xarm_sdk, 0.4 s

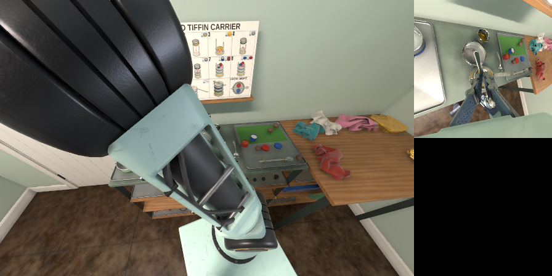R 425 28 207, 18 -58 -79, -16 -81 56, 8. Base. Head -20 48. Camera -6 108 688, 63 -23 -74, -34 -94 0
arm.set_servo_cartesian([425.1, 27.6, 207.5, 144.8, -13.9, -1.3])
arm.set_gripper_position(50)
base.move(0.0, 0.0, 0.0)
head.move(-20.0, 48.1)

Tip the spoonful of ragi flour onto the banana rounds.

arm.set_servo_cartesian([451.0, 59.8, 149.0, 160.5, -4.6, -5.2])
arm.set_gripper_position(25)
